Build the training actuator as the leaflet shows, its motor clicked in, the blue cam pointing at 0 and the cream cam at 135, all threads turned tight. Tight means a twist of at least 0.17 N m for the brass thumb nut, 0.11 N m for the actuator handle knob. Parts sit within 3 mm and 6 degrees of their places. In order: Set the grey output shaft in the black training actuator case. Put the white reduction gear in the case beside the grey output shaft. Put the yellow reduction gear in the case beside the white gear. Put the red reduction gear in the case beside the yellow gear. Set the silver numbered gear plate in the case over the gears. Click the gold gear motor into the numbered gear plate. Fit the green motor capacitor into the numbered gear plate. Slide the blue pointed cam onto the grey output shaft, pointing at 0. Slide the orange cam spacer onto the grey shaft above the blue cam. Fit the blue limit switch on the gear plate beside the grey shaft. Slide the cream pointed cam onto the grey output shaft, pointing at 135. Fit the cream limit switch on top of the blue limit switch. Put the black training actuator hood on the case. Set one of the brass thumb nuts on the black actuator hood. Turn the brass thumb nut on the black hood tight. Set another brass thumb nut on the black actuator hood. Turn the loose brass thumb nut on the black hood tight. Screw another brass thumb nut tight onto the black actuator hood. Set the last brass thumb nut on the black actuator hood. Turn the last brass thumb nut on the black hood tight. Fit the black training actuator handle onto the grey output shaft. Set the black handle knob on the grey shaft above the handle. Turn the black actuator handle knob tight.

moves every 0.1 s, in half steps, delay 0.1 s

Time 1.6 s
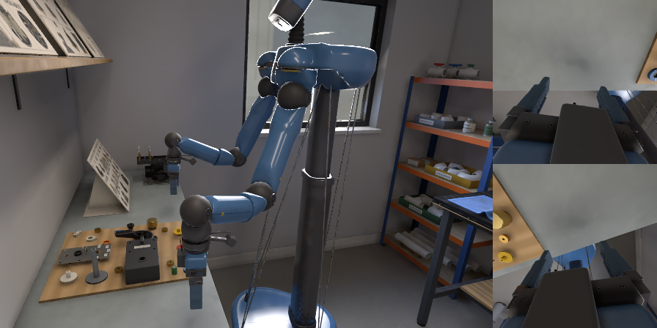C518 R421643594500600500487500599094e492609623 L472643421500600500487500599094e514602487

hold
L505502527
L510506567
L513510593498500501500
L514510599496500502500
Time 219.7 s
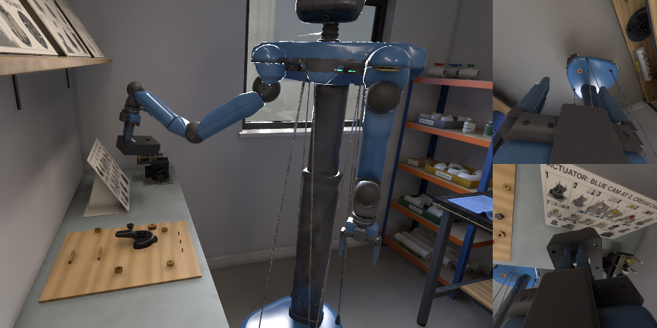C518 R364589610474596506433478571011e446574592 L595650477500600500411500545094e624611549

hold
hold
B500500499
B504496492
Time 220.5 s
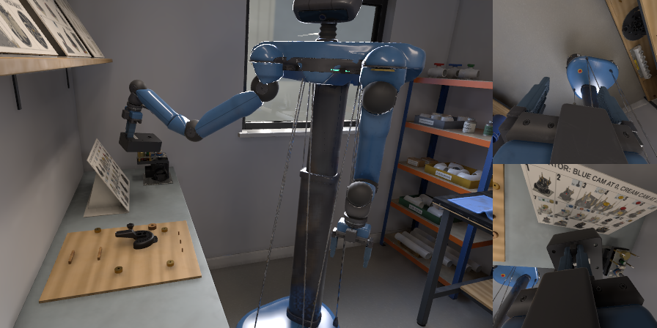C518 R362587626474596508440477576011e439574604 L580650474499600500415500552094e611611542

B529460434
B530459431
B528461432
B526464438
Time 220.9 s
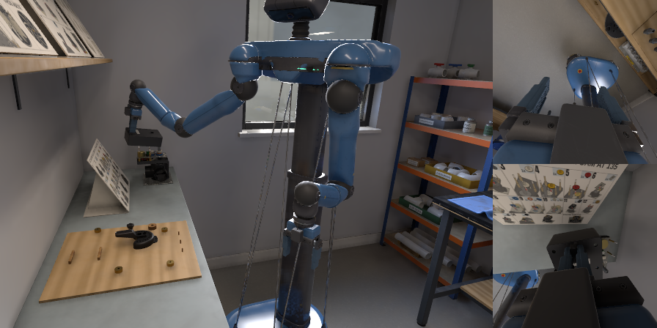C518 R353589666477597513456478587011e427574629 L537650473500600500427500568094e582611533

B522470447
B517477459
B511485472
B505494488
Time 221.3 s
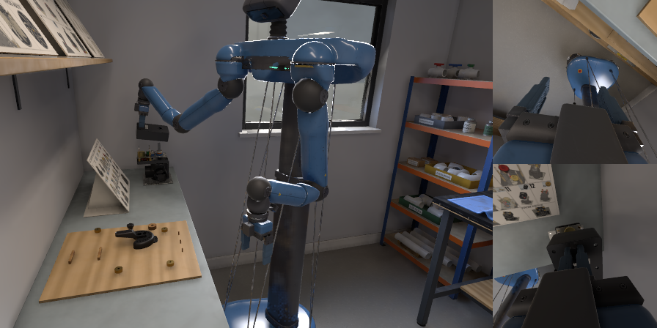C518 R355590697479597516470478593011e422574647 L507650478500600499438501579094e564611530

hold
hold
hold
hold
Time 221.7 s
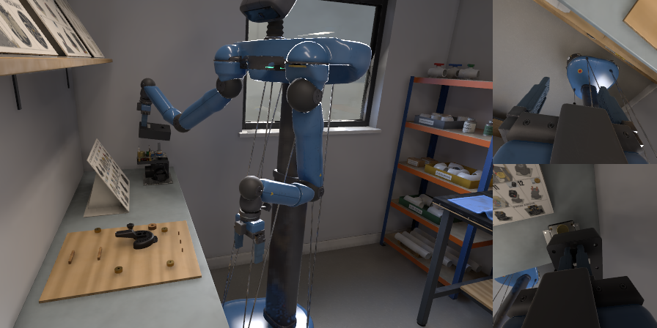C518 R357588698479596517471478593011e423574647 L507650478500600500439500579094e564611530

hold
hold
hold
hold
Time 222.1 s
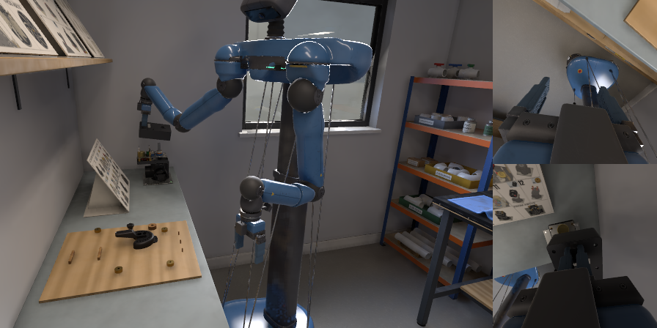C518 R356589699480597516471478593011e422574647 L506650478500600500439500579094e564611530

hold
R495514491493500490500
R484534486484500479500
R479538486483500477500
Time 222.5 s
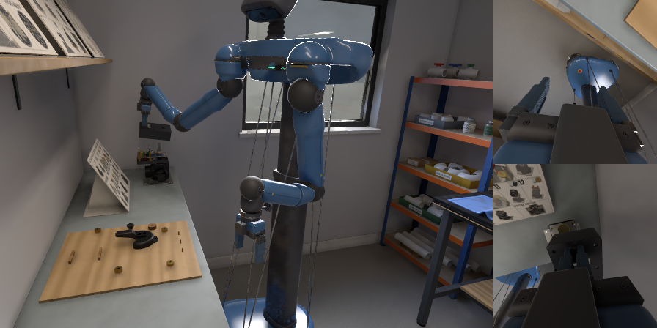C518 R356591698484598512470483594011e420570648 L507650478500600500439500579094e564611530

R481532490488500481500
R486522491491500487500
R494514492493500490500
R499506494495500494500
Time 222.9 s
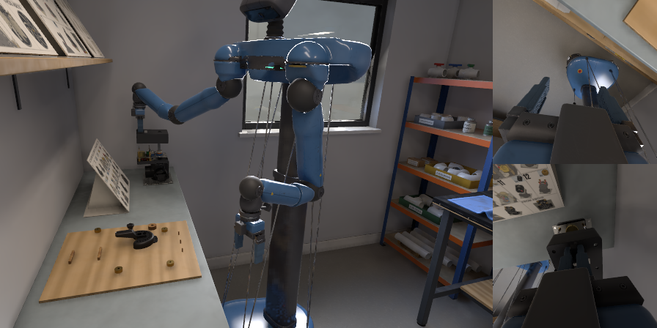C518 R351598696497600503469497595011e415562649 L506650478500600500439500579094e564611530

R500502496497500495500
hold
hold
R500500500
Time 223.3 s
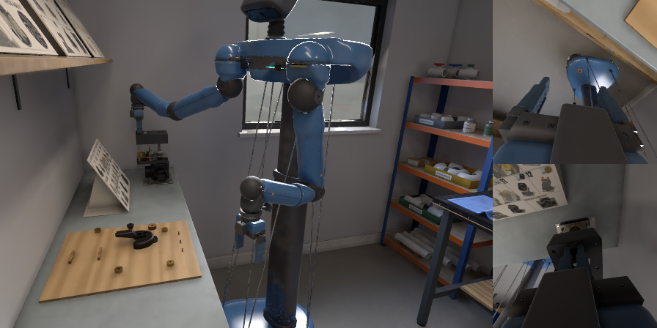C518 R351599695500600501469500595011e414560649 L506650478500600500439500579094e564611530

hold
R502500499
R499512503498500501500
R497528504499500503500
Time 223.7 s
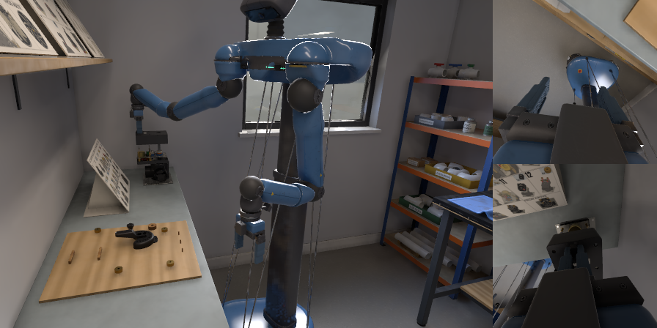C518 R351600695500600500468500595011e414560649 L506650478500600500439500579094e564611530

R499538503
R500542500500500500500
R500542500
R500540500
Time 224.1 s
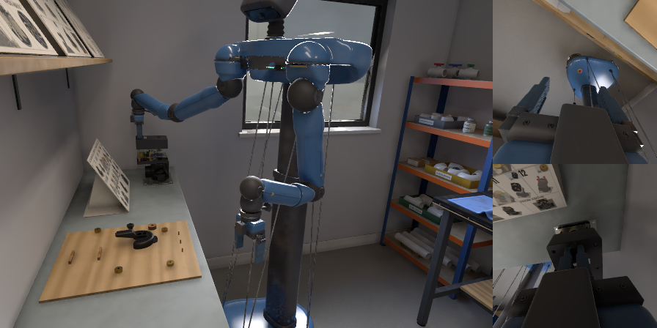C518 R351609695499600500468500595011e415562649 L506650478500600500439500579094e564611530

R502532499
R502520499
R502508499
hold
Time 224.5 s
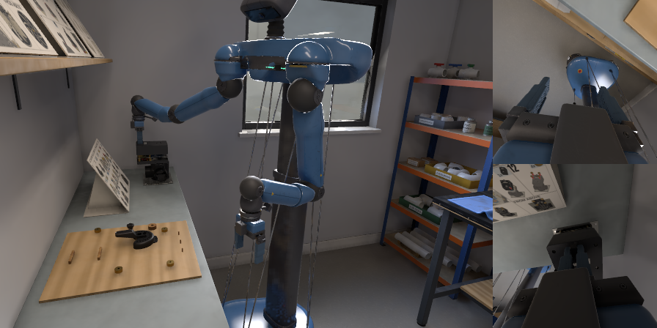C518 R351616695499600500468500595011e416563648 L506650478500600500439500579094e564611530

hold
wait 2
R500512500
R500526500
R502532499
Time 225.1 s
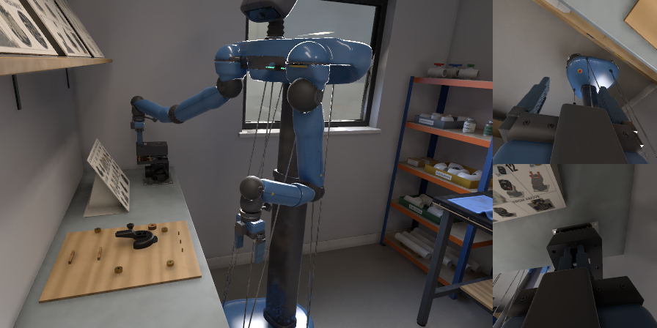C518 R351618695499600500468500595011e416564648 L506650478500600500439500579094e564611530

R500528500
R500522500
R502512499
R502506499
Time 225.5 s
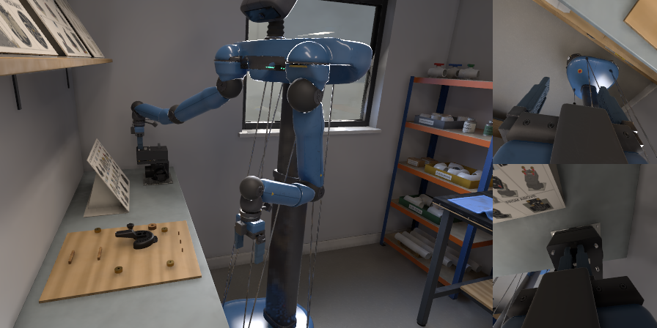C518 R351624695499600500468500595011e416564648 L506650478500600500439500579094e564611530

hold
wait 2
R500502500499500503510
R500502500499500503509
hold
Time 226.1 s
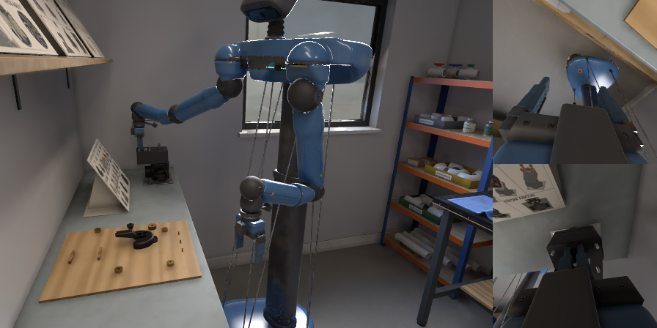C518 R351624695500600500468500595011e416563648 L506650478500600500439500579094e564611530

hold
hold
hold
hold
hold
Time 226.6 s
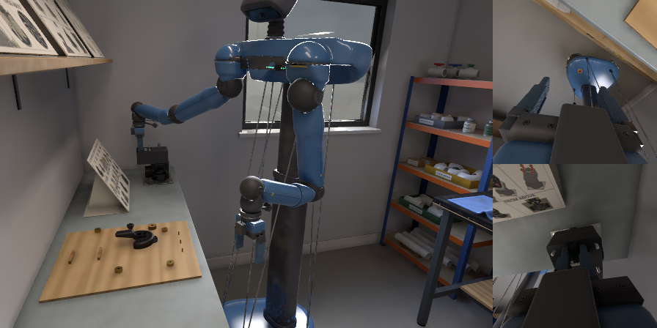C518 R351624695499600500468500595020e416564648 L506650478500600500439500579094e564611530

hold
hold
R500482500
R502464495500500500519
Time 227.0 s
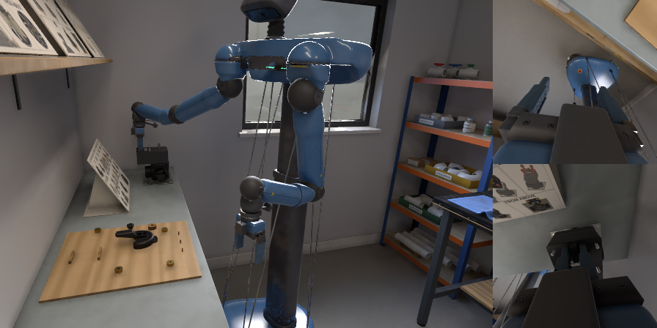C518 R351623695499600500468500595020e416564648 L506650478500600500439500579094e564611530

R507460469
R515470438500498500500
R521490412
R525510401500498500500
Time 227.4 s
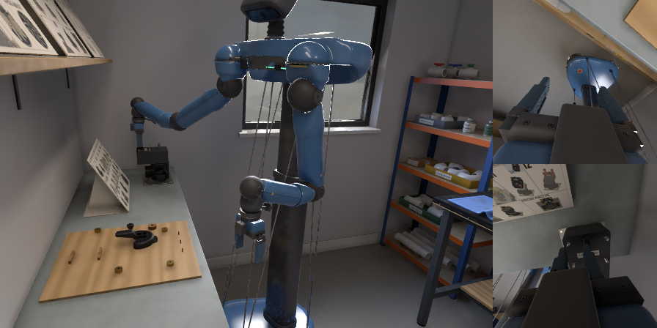C518 R354617683498600500468500595039e420576641 L506650478500600500439500579094e564611530

R524522399503496505500
R522522400506496511500
R520522401507496512500
R520522401504496512500
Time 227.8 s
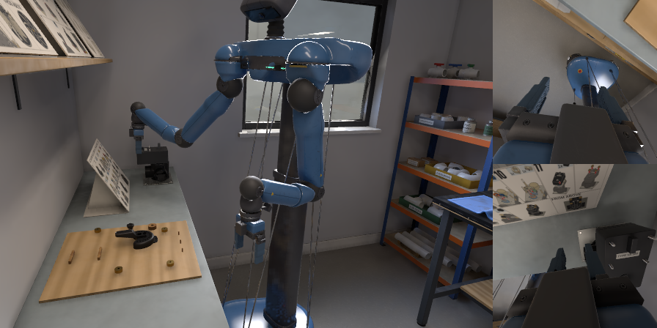C518 R358621661492600504465493594039e430593626 L506650478500600500439500579094e564611530

R522522400501498511500
R519522399499498507500
R517522399499496503500
R515522399498496501500
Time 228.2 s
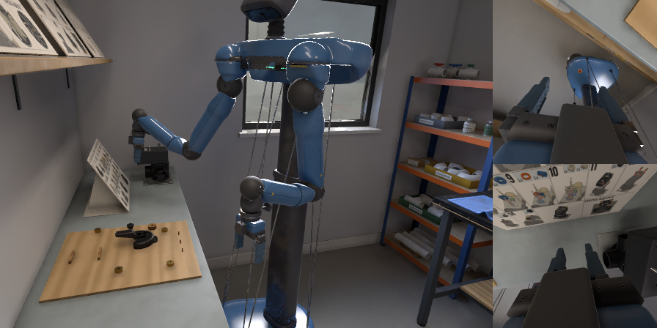C518 R363626639486599505464490593039e440602614 L506650478500600500439500579094e564611530

R512522399496496500500
R510522400495496498500
R508522399495496496500
R505522398496496493500
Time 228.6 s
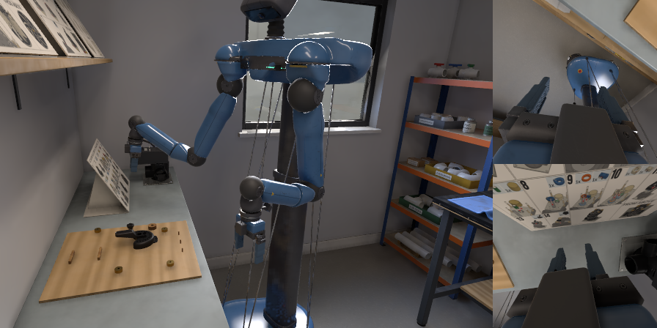C518 R365631616487599502461493592039e445606606 L506650478500600500439500579094e564611530

R502522397496498493500
R501522398497498490500
R497522400498496488500
R494522399498496488500
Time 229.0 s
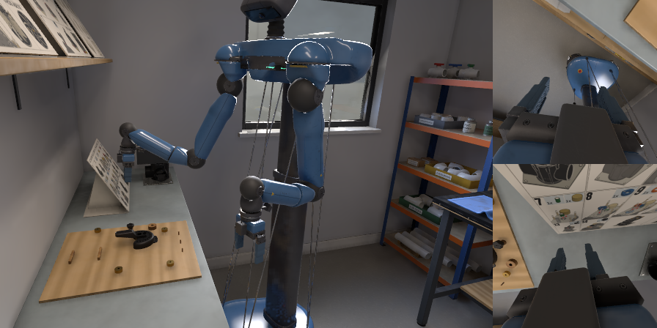C518 R365636594494600500459497591039e443605598 L506650478500600500439500579094e564611530

R490522399500496491500
R486522401499496494500
R485520402
R482520401500498500500
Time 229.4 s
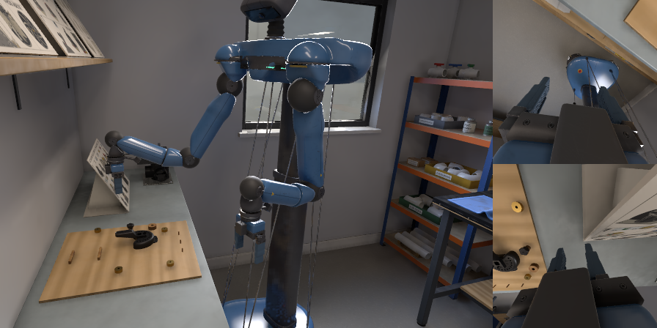C518 R362641571500600500456500590039e438602590 L506650478500600500439500579094e564611530

R482520401500496500500
R480522402498496501500
R481524404498496501500
R482528410498496501500
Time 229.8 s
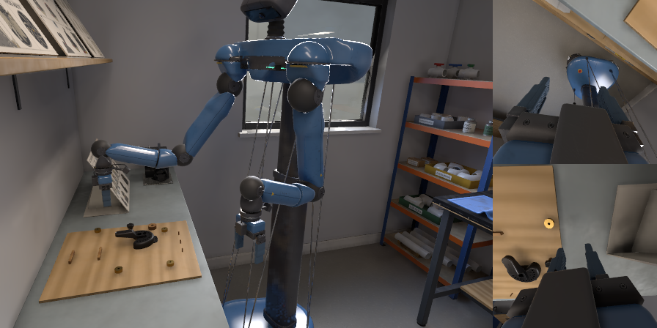C518 R358647549500600500454500589039e431596580 L506650478500600500439500579094e564611530

R485544429
R490556451
R494550471
R495536487
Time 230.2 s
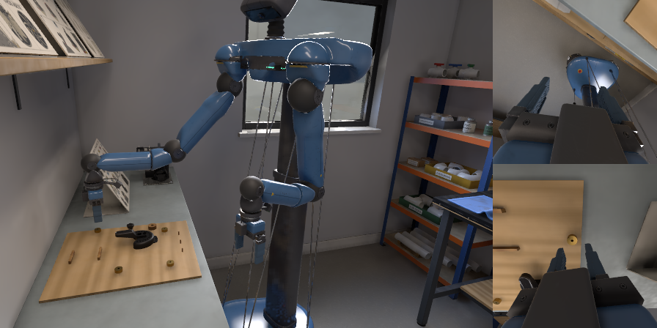C518 R355657537500600500453500588039e427590573 L506650478500600500439500579094e564611530

R498526496
R500516500
R501508502
hold
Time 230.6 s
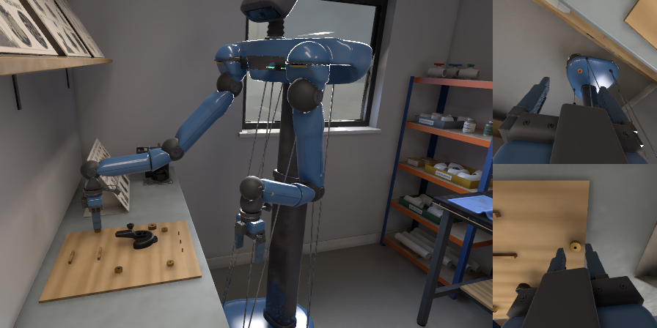C518 R355661537500600500453500588039e426589572 L506650478500600500439500579094e564611530

hold
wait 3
R498500501
hold
hold
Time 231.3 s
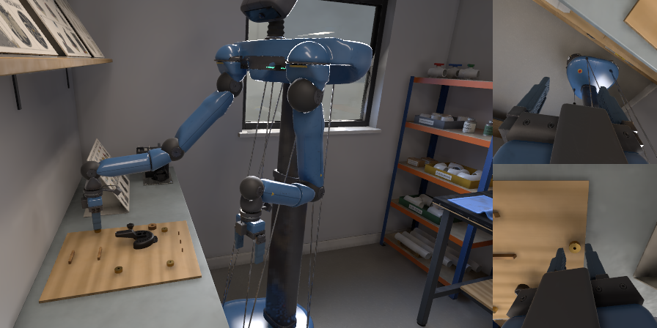C518 R355661537499600500453500588039e426588572 L506650478500600500439500579094e564611530

hold
R502512499500498500500
R504526498
R502530499
R500526500
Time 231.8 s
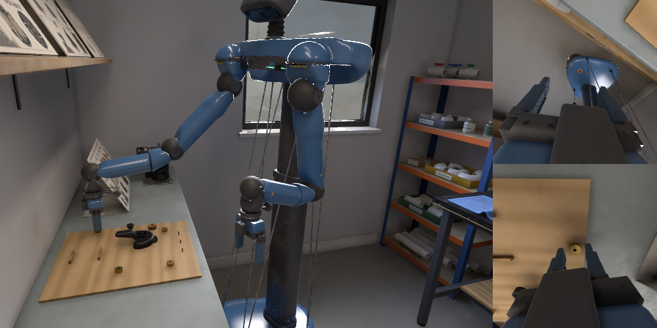C518 R355665537500600500452500588039e425587572 L506650478500600500439500579094e564611530

R500514500
hold
hold
R501500502502500499461
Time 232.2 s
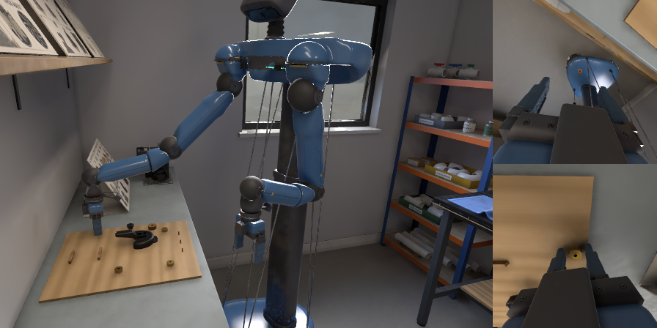C518 R355668536499600500452500588039e424587571 L506650478500600500439500579094e564611530

hold
hold
hold
hold
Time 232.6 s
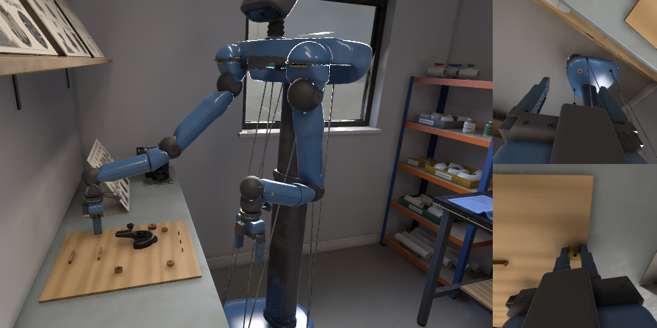C518 R355668537500600500452500588024e424586571 L506650478500600500439500579094e564611530

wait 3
R500490500
R502480504
R508462528500494500500
R515446555499486498500
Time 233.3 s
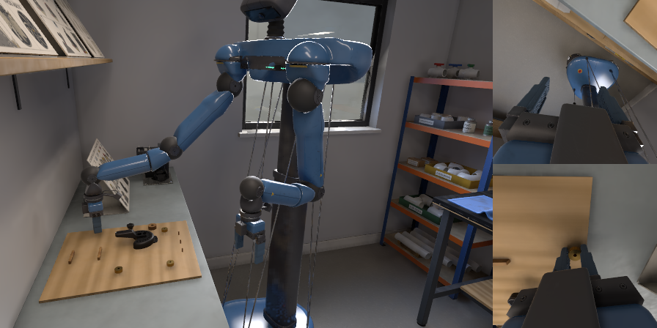C518 R356665538500600501452499588024e427590574 L506650478500600500439500579094e564611530

R525450577499482498500
R529460593500480500500
R530468600500478500500
R530470600502476499500
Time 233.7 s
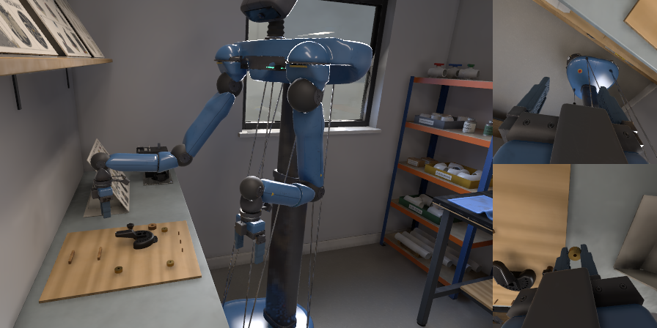C518 R361655555499600499440500580024e437600585 L506650478500600500439500579094e564611530

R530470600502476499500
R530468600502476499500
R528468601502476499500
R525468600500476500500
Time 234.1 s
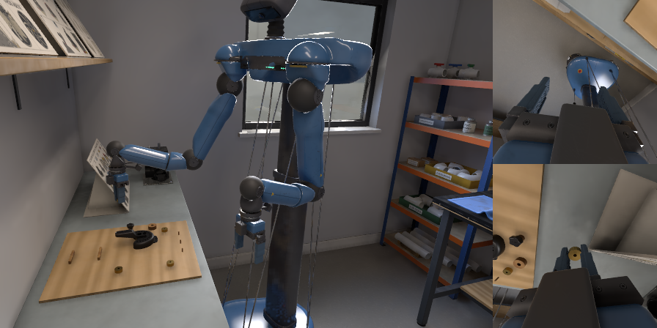C518 R367648577500600500426500568024e445606594 L506650478500600500439500579094e564611530

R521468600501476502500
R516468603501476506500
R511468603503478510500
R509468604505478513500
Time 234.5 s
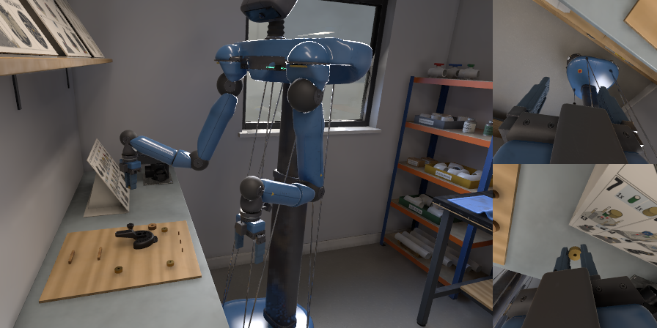C518 R372641599496600499415497553010e450608601 L506650478500600500439500579094e564611530

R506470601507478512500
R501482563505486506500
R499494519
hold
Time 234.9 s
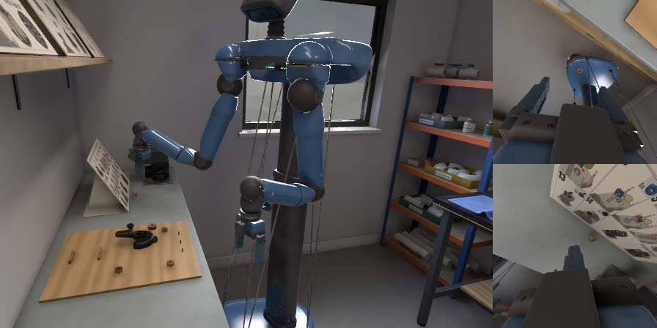C518 R373636616489599501410490542000e452609605 L507650478500600500439500579094e564611530

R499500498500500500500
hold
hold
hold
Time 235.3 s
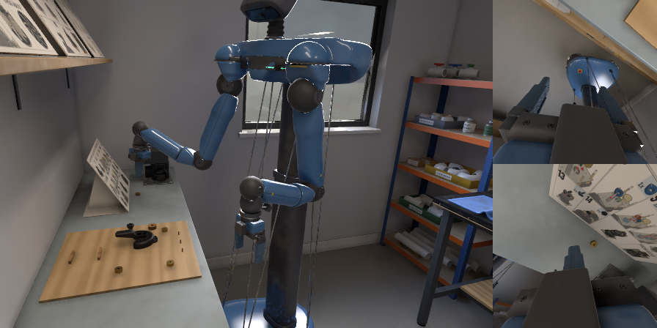C518 R373636616489599502410490542000e452609605 L506650478500600500439500579094e564611530

R500500500500500500539
R500500500
hold
hold
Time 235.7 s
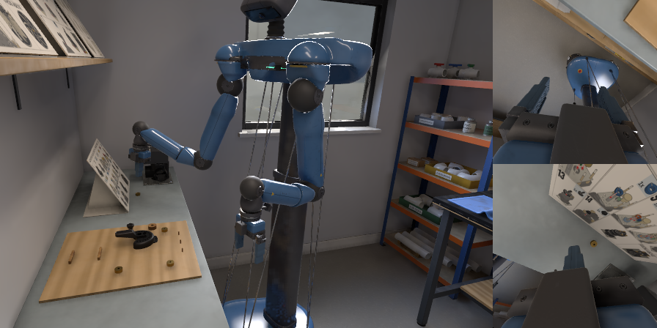C518 R373636616489599502410490542006e452609605 L506650478500600500439500579094e564611530

hold
hold
hold
hold
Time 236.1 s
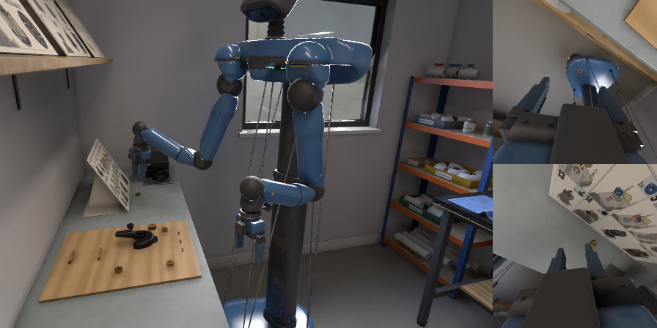C518 R373636616489599502410490542039e452609605 L506650478500600500439500579094e564611530

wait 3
R502498499
hold
hold
R495516516525498500496
R489530535549496499500
R486534541555490498500
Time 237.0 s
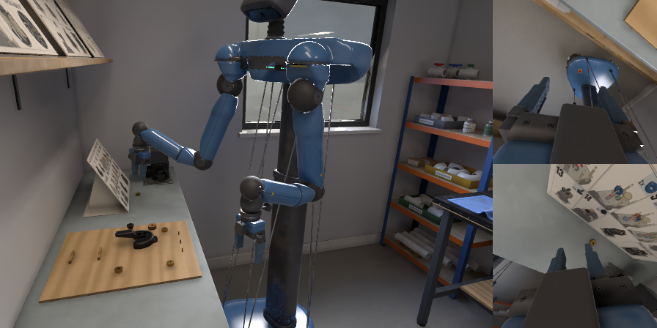C518 R372638619489598514409484539039e453609603 L506650478500600500439500579094e564611530

R486532541555484498500
R487530541554480496500
R488526538552476495500
R486522534551472494500
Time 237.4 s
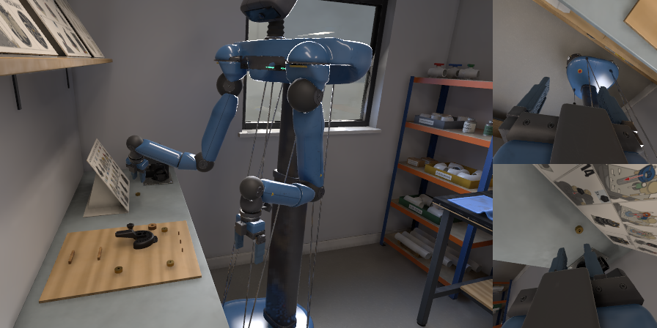C518 R369645627488585551405475519035e455610600 L506650478500600500439500579094e564611530

R487520532548470493500
R487520527545466492500
R486520525545464490500
R485520524542464489500
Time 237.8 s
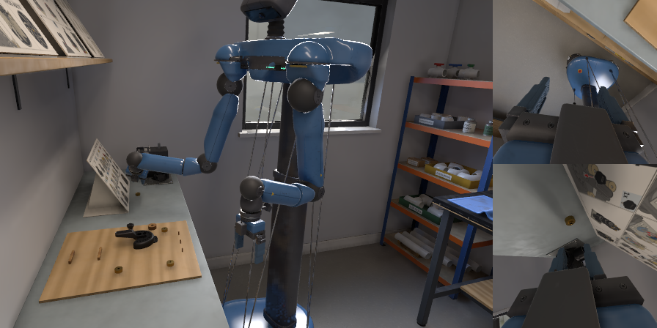C518 R366650634477563574403480487035e460611598 L506650478500600500439500579094e564611530

R486518521537464489500
R489522517533466489500
R491528514527472491500
R493526508516482496500
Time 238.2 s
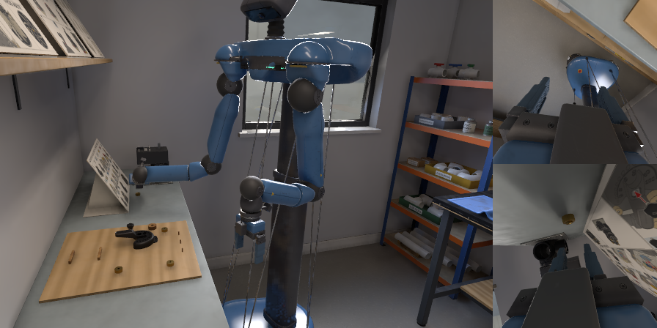C518 R363655638461545581409496458035e464612599 L506650478500600500439500579094e564611530

R496522505508492498500
R499518503
R500512500
R500506500
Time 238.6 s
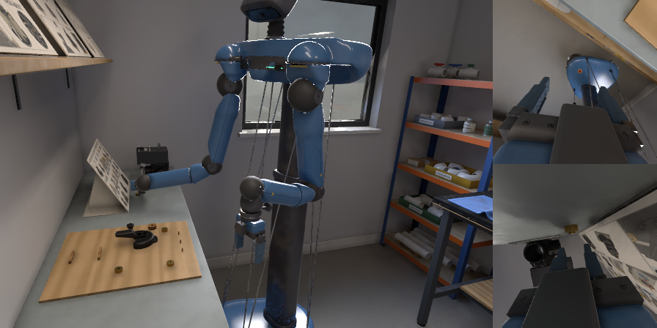C518 R362659639457541581412500453035e464612599 L506650478500600500439500579094e564611530

hold
hold
R500510500500498500500
R498522501
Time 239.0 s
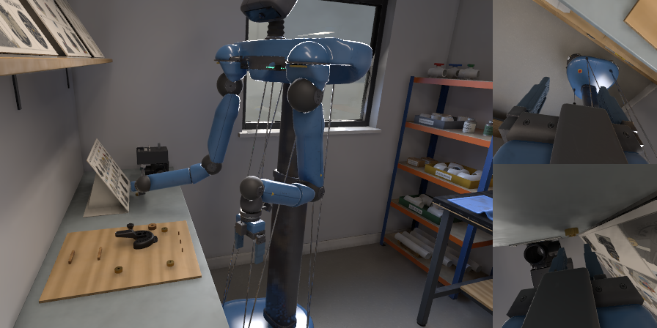C518 R362660639457541581412500453035e463612599 L506650478500600500439500579094e564611530

R499524503
R498520501
R500520500
R502518499
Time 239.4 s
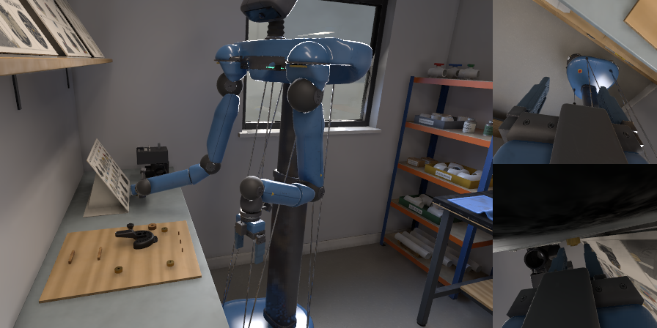C518 R362665640456541580412500452035e461611599 L506650478500600500439500579094e564611530

R502510499
hold
R500500500
R500500500500500500465
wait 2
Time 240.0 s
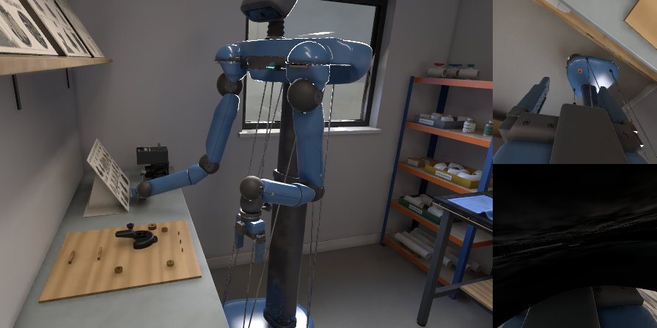C518 R362667640456541580412500452035e461611599 L506650478500600500439500579094e564611530

hold
hold
hold
hold
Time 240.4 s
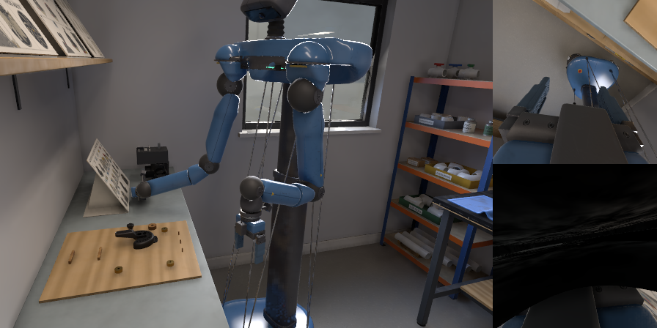C518 R362667640456541580412500452024e461611599 L506650478500600500439500579094e564611530

hold
R500486500
R501472502499502498500
R505464502491510491500
R510464502482518482500
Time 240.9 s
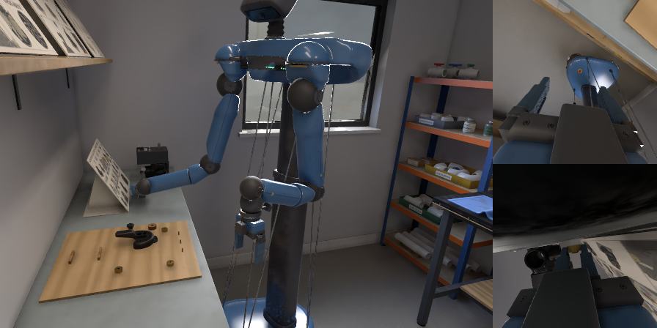C518 R362662640460544580411501455024e462611599 L506650478500600500439500579094e564611530

R512478501473524474500
R513498500466528466500
R512506498461526464500
R513506495455522465500
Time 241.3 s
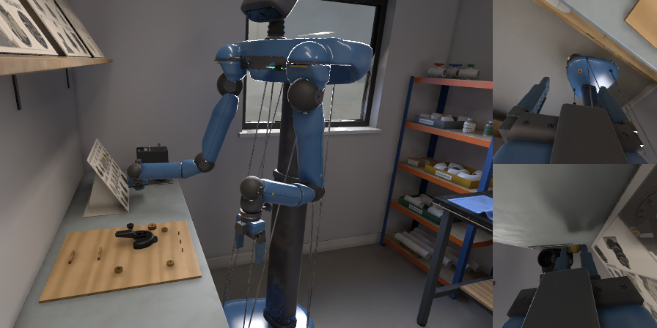C518 R365660640488569571405514471024e452608600 L506650478500600500439500579094e564611530

R514506493451516467500
R512504493449512472500
R511502492447510476500
R511500490444506480500
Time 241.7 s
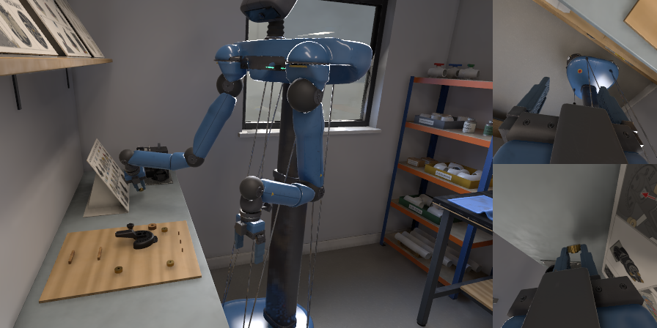C518 R368661638512591539407524473024e440604605 L506650478500600500439500579094e564611530

R508498489442500483500
R505498488442496488500
R505498488441494495500
R505498488441492499500
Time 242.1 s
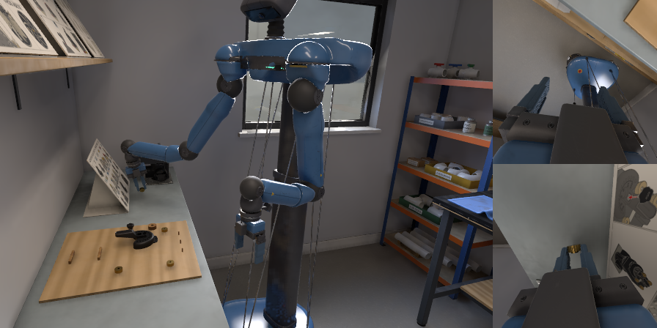C518 R369661635520598496410517461024e434599615 L506650478500600500439500579094e564611530

R503500489446492504500
R504508491451492505500
R503520494471494504500
R501526497
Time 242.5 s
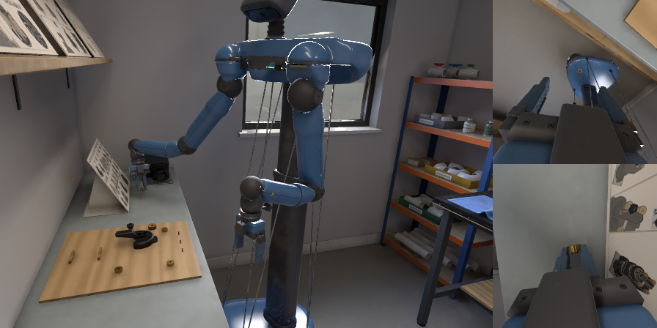C518 R370663634519591464412500452024e431595623 L506650478500600500439500579094e564611530

R499516498500500500500
R500504500
hold
hold
